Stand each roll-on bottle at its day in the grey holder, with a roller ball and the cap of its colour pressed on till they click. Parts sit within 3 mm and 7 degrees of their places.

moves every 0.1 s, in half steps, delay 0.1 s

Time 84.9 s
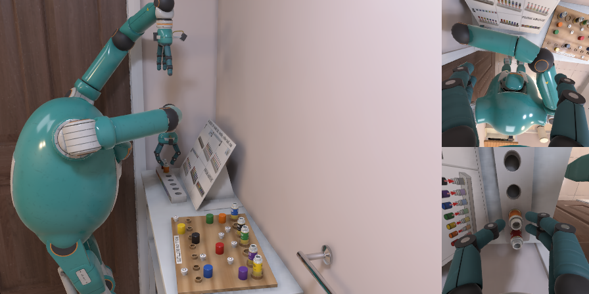C518 R443657670494600499406494467033t500475645i512524647m488524647e455588595 L446548623500600500534500406126t500575645i512426647m488426647e398525668

R545484386498504500500
R550498377
R552502377500502502500
R550502377500504502500
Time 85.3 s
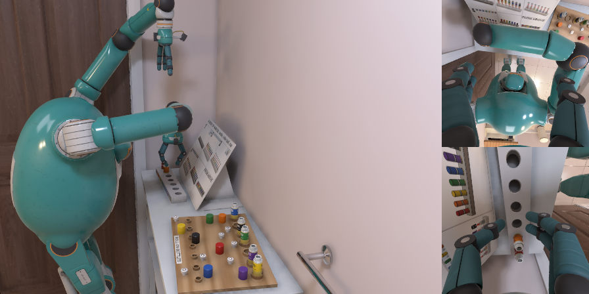C518 R452653649495600499405495469033t500475645i512525647m488525647e466585577 L447548623500600500534500406126t500575645i512426647m488426647e398525668

R550502377
R550500377498502502500
R550500377498504502500
R550500379498504500500
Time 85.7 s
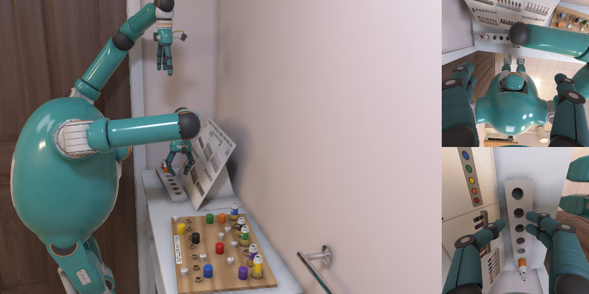C518 R463653623494600499405494471033t500475645i512525647m488525647e473584550 L447548623500600500534500406126t500575645i512426647m488426647e398525668

R550500379498504500500
R550500379
R550500379498504500500e470488390
R552500381500504500500e464486397
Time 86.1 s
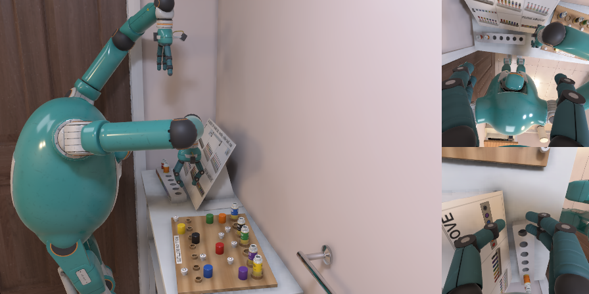C518 R475653593494600499404494474033t500475645i512525647m488525647e469582518 L447548623500600500534500406126t500575645i512426647m488426647e398525668

R556500382500504500500e458490407
R560502384498504502500e457494417
R564500385498504500500e456494428
R563502387500504500500e459496439
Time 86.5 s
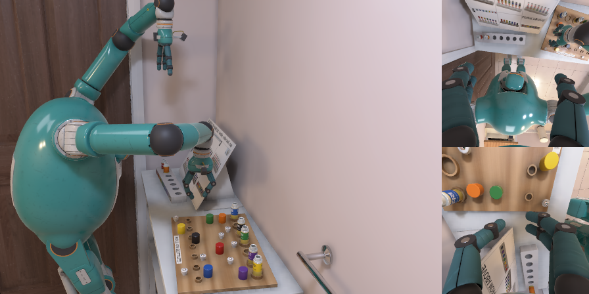C518 R487653567494600499403494477033t500475645i512525647m488525647e460580499 L447548623500600500534500406126t500575645i512426647m488426647e398525668

R565500387500504500500e462494449
R565502387498504500500
R567500387
R567502387500504500500
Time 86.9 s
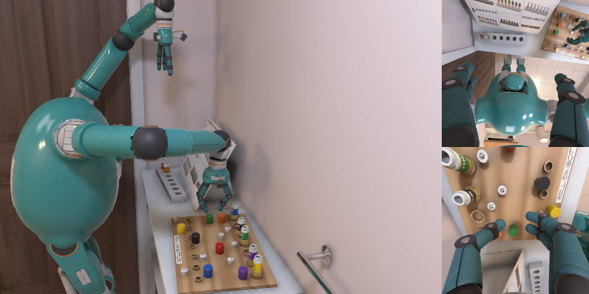C518 R499653545494600499402494479033t500475645i512525647m488525647e454579491 L447548623500600500534500406126t500575645i512426647m488426647e398525668

R567500387
R568500385498502498500
R566502385498502498500
R567502387
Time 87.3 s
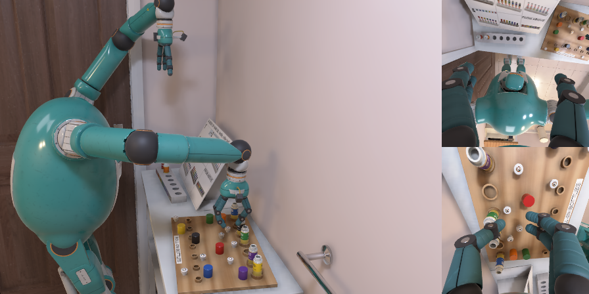C518 R514653517494600499402493482033t500475645i512525647m488525647e452582488 L447548623500600500534500406126t500575645i512426647m488426647e398525668

R565502391500502498500
R557504404498504498500
R549506421
R534506448
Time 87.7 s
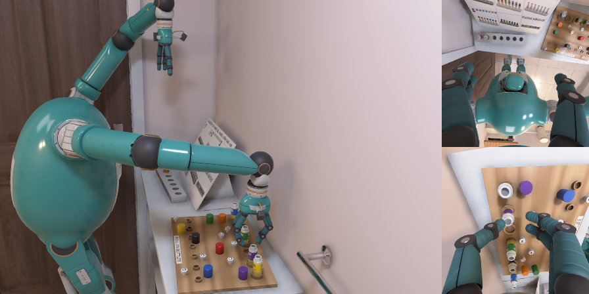C518 R527653494494600500401494484033t500475645i512525647m488525647e458588494 L447548623500600500534500406126t500575645i512426647m488426647e398525668

R520506468
R510504487
R504502496
hold
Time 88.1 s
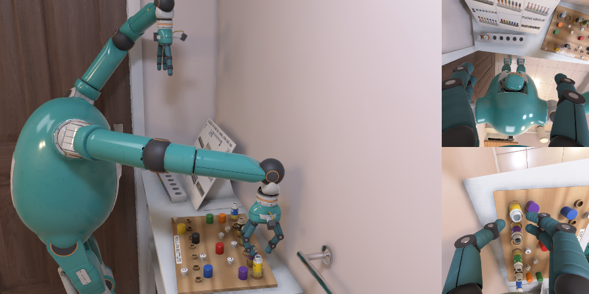C518 R530654488494600499401494484033t500475645i512525647m488525647e460590497 L447548623500600500534500406126t500575645i512426647m488426647e398525668

hold
hold
hold
R498516500
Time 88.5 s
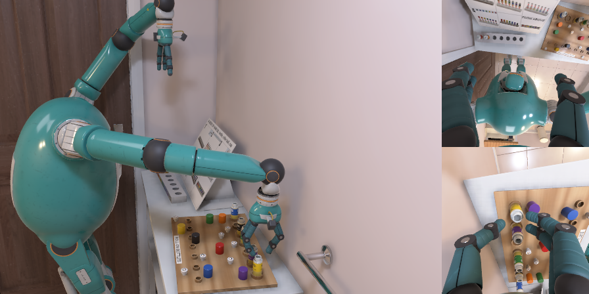C518 R530654488494600499401494484033t500475645i512525647m488525647e460590497 L447548623500600500534500406126t500575645i512426647m488426647e398525668

R494530499
R494540499
R498538500t500503500i500497500m500497500
R498532502t500504499i500496499m500497499
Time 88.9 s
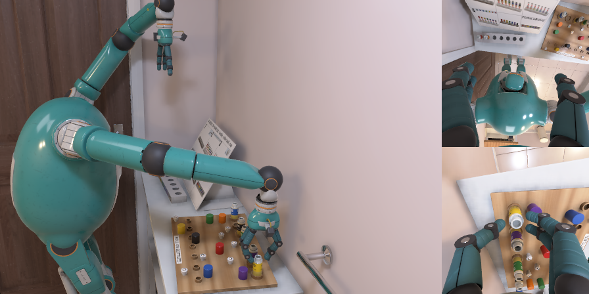C518 R530662488494600499401494484032t500475645i512524647m488524647e460593497 L447548623500600500534500406126t500575645i512426647m488426647e398525668

R500522502t500502500i500497500m500498500
R500512500t500505499i500496499m500496499
Rt500500501i500500501m500499500
R500500500i500501500
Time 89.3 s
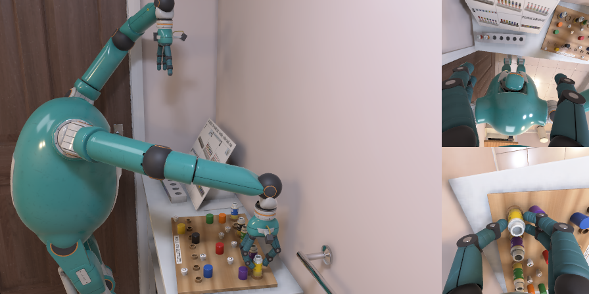C518 R530665488494600499401494484024t500479645i512520646m488521646e460594497 L447548623500600500534500406126t500575645i512426647m488426647e398525668

Rt500503500i500496500m500497500
Rt500505500i500495500m500496501
Rt500506500i500495500
Rt500500499i500499500m500496500
Rt500499500m500498500
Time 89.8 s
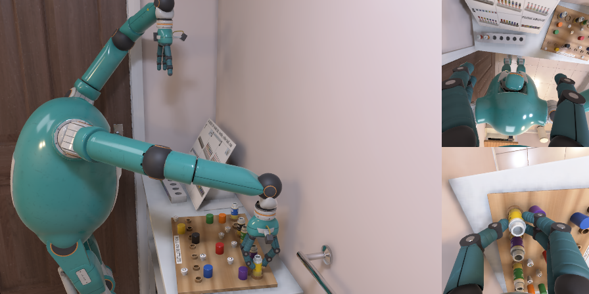C518 R530665488494600499401494484020t500481646i512518647m488518647e460594497 L447548623500600500534500406126t500575645i512426647m488426647e398525668

Rt500508497i500494498m500496498
Rt500515495i500490497m500492497
Ri500490497
hold
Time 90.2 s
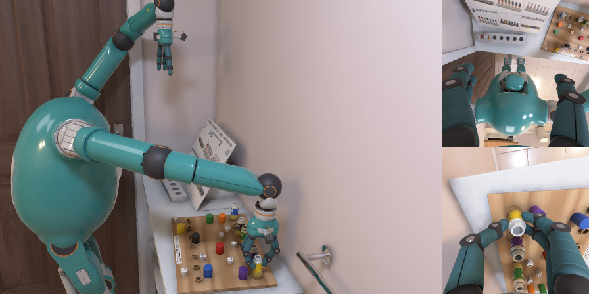C518 R530665488494600499401494484018t500483645i512518647m488516646e460594497 L447548623500600500534500406126t500575645i512426647m488426647e398525668

R500496500m500492497
R500478500
R498456504
R490428517e488452484
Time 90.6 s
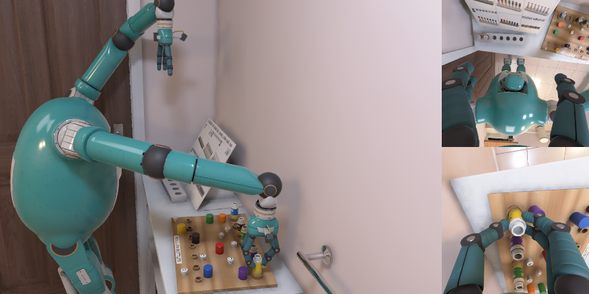C518 R530662488494600499401494484017t500483645i512518647m488516646e459592496 L447548623500600500534500406126t500575645i512426647m488426647e398525668

R480412538500498502500
R460430568e468456466
R447464593500498500500t500513495i500488496m500491497
R437486608500498500500t500512495i500489496
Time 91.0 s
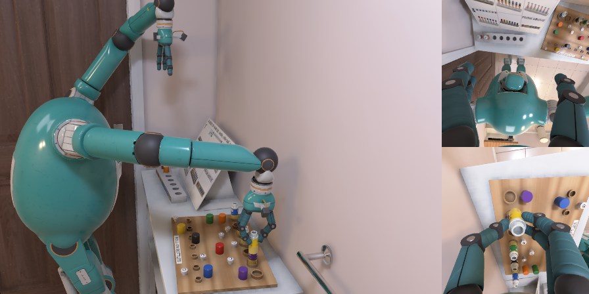C518 R525648496494600499402494483017t500483645i512518647m488516646e455583491 L447548623500600500534500406126t500575645i512426647m488426647e398525668

R434494615502496500500t500514495i500488496m500490497
R434500619t500515494i500487495m500489496
R434500619502498502500t500516493i500486495
R434500619502496502500
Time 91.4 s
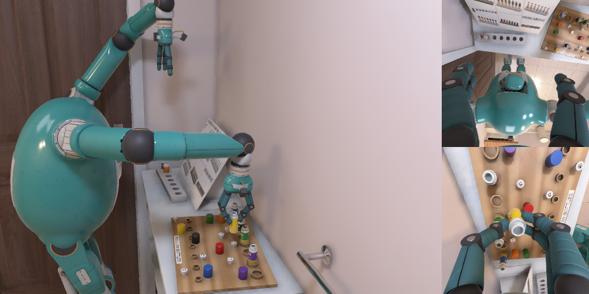C518 R512646520495600498402495481017t500483645i512517647m488516646e450580487 L447548623500600500534500406126t500575645i512426647m488426647e398525668

R434500617
R434500617502496502500
R434500617e534498540
R434500617500496500500
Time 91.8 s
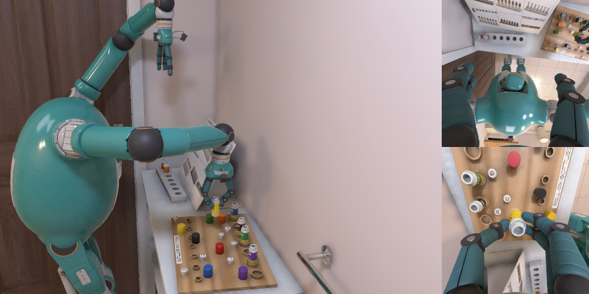C518 R496646549494600498403494478016t500483645i512517647m488516646e455579493 L447548623500600500534500406126t500575645i512426647m488426647e398525668

R436500615500496500500t500511496i500489496m500492497
R438498616i500490496
R440500618502496502500
R442500620e544504594
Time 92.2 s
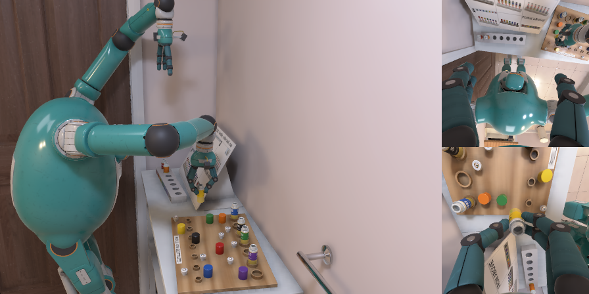C518 R483646574495600498403494476017t500483645i512517647m488516646e465581508 L447548623500600500534500406126t500575645i512426647m488426647e398525668

R446500621500496500500e538500605
R448498623500496500500
R448500623
R448500621502496500500
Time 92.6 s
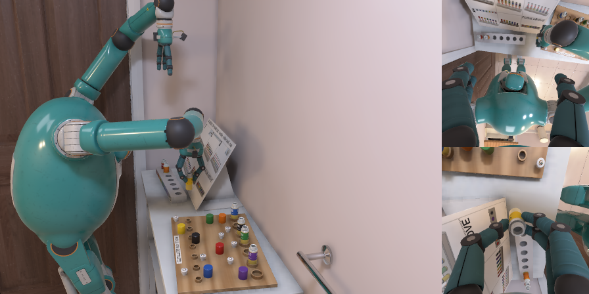C518 R473646598494600498404494473017t500483645i512517646m488516646e471581526 L447548623500600500534500406126t500575645i512426647m488426647e398525668

R450500621502496500500t500512495i500489496
R450500623500496500500t500511496i500490497
R448500623t500512495i500489496
R448500623502498500500t500514495i500488496m500490497
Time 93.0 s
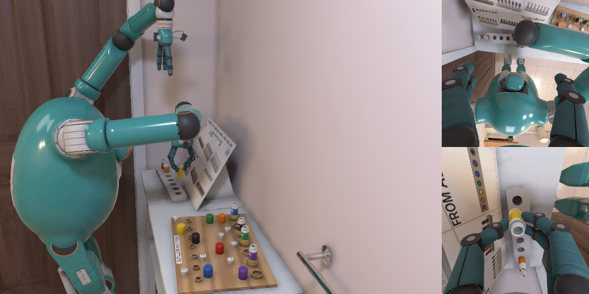C518 R462646625494600498405493471017t500483645i512517647m488516646e472583553 L447548623500600500534500406126t500575645i512426647m488426647e398525668

R448502621502496500500t500515493i500487495m500489496
R450504615t500516493i500486495
R456512606
R469534579502498498500
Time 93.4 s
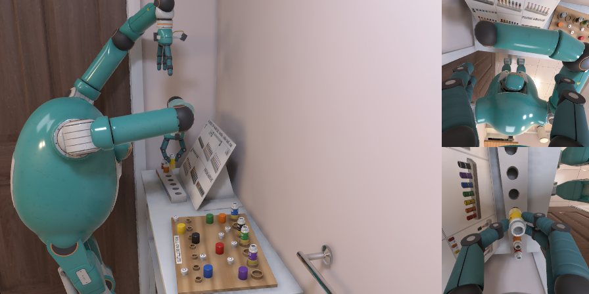C518 R451646651494600497405493469016t500484645i512517647m488516646e465584579 L447548623500600500534500406126t500575645i512426647m488426647e398525668

R482558548
R494556521502498500500
R499540508
R500520502t500514495i500487496m500490497
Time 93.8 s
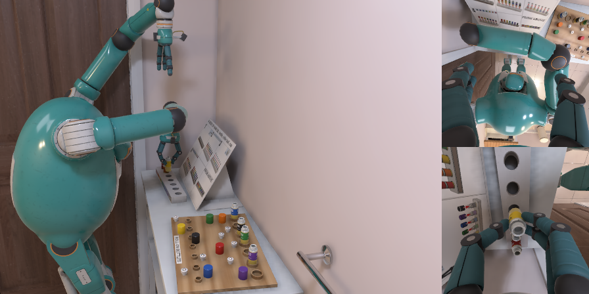C518 R446656663494600497406493468016t500484645i512517647m488516646e458590591 L447548623500600500534500406126t500575645i512426647m488426647e398525668

Rt500511496i500490496m500492497
hold
hold
R500506498i500490497
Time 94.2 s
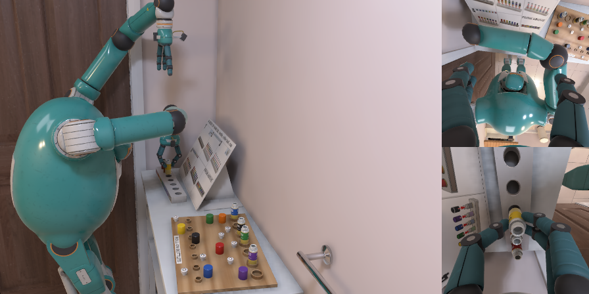C518 R445659663494600498406494467017t500483645i512517646m488516646e457591591 L447548623500600500534500406126t500575645i512426647m488426647e398525668

R500512498
R500516500
R500520500
R500524500
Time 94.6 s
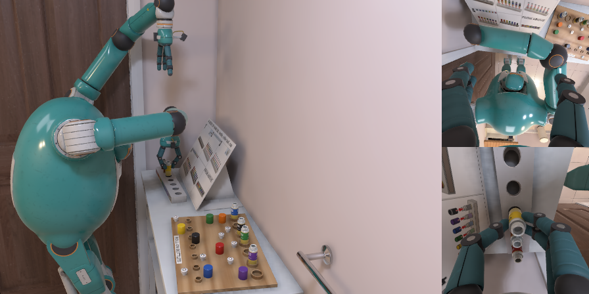C518 R446661663494600498406494467017t500483645i512518647m488516646e458593591 L447548623500600500534500406126t500575645i512426647m488426647e398525668

R500524500
R500520500
R500514500
R500508500
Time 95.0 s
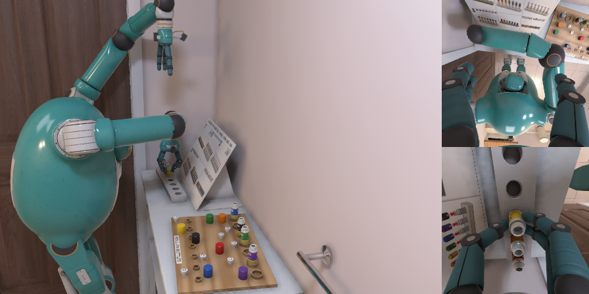C518 R446666663494600498406494467017t500483645i512518647m488516646e457595591 L447548623500600500534500406126t500575645i512426647m488426647e398525668

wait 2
Rt500513495i500488496m500491497
Rt500510496i500490497m500493498
Rt500503499i500497499m500497499
R500500500t500499500i500501500m500501500
Rt500498500i500502500m500502500
R500500500t500497500i500503500m500503500
R500498500t500496500i500504500m500504500
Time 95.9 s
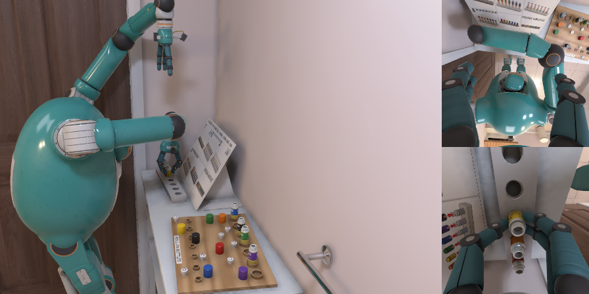C518 R446667663494600498406494467020t500481646i512519647m488518646e457596591 L447548623500600500534500406126t500575645i512426647m488426647e398525668

R500494500t500494500i500506500m500506500
R500478498i500504500
R503460494i500502500
R511444475
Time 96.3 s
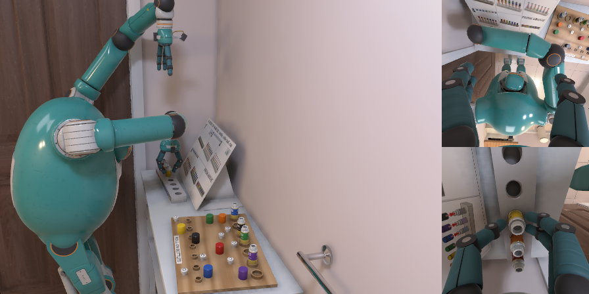C518 R446665663494600498406494467031t500476646i512524647m488523646e457595591 L447548623500600500534500406126t500575645i512426647m488426647e398525668

R522438450500502500500
R536456418500504500500
R544480394
R550496383500504502500
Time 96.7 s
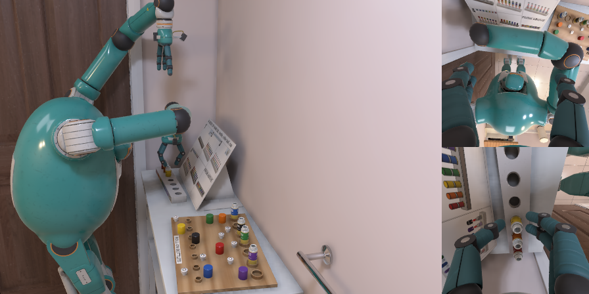C518 R450653653495600498405494469033t500475646i512525647m488524646e464587580 L447548623500600500534500406126t500575645i512426647m488426647e398525668

R550500383
R550502383498504500500
R548502383498504500500
R548500383498504502500
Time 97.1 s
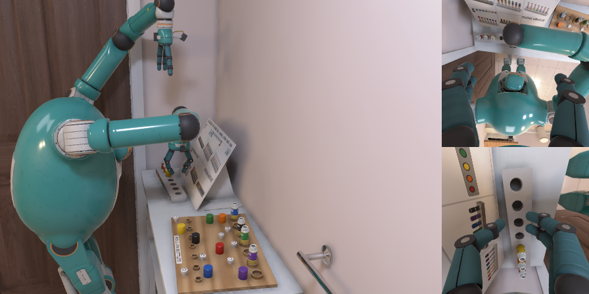C518 R460653627495600499404495471033t500475646i512525647m488524646e473586555 L447548623500600500534500406126t500575645i512426647m488426647e398525668

R550500383498504502500e497488383
R550500383498504500500e487486386
R550500385500504500500e479490389
R551500385500504500500
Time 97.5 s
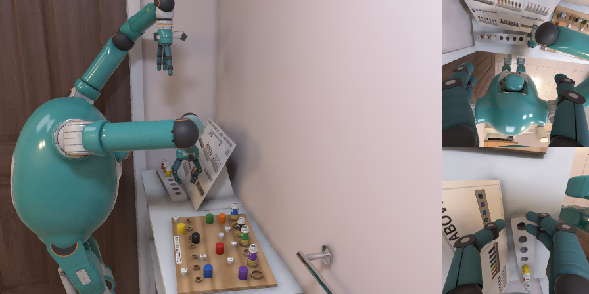C518 R472653598494600499404494474033t500475646i512525647m488524646e471583523 L447548623500600500534500406126t500575645i512426647m488426647e398525668

R555502386498506502500
R563500390498506500500
R570500397500504500500
R576500402500504500500
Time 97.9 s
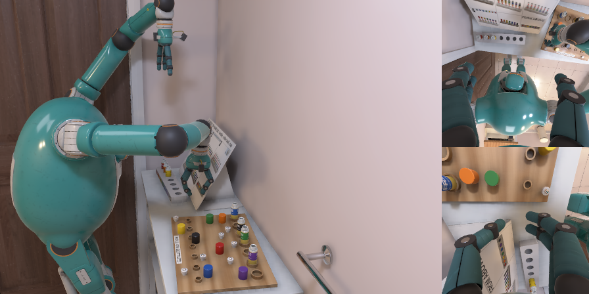C518 R483653577494600499403494478033t500475646i512525647m488524646e465583508 L447548623500600500534500406126t500575645i512426647m488426647e398525668

R582500403500504500500
R585502405498504500500
R585502405498504500500e486496480
R585502407
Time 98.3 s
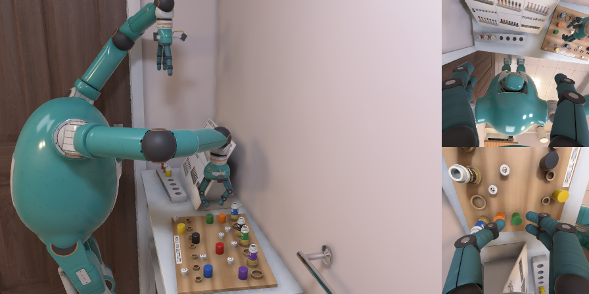C518 R500653555493600499402493481033t500475646i512525647m488524646e459583497 L447548623500600500534500406126t500575645i512426647m488426647e398525668

R583500409500502498500
R571504422500504498500
R560504436
R541506458
